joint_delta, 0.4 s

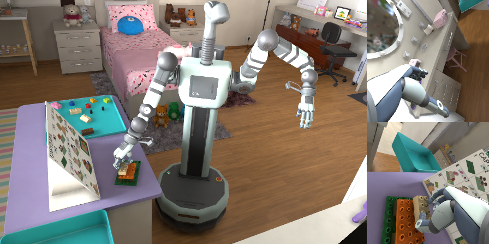R joints 128 -11 -15 102 6 3 41, 568 -304 845, 3 -2 -100, 78 -62 3, 16, tips 14 19 90, 14 59 92, 6 37 53, -8 36 46. L joints 154 3 -86 121 -71 -20 -37, 324 460 1040, 0 0 -100, -100 0 0, 81, tips 13 10 103, 18 -89 104, 3 -90 105, -11 -90 102. Torso joints 662. Base. Camera 1481 18 1688, -84 -7 -53, -12 99 6

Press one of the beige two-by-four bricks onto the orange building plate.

R490513500500493521502485t500504498i501494498m500500500r500500500 B500500500
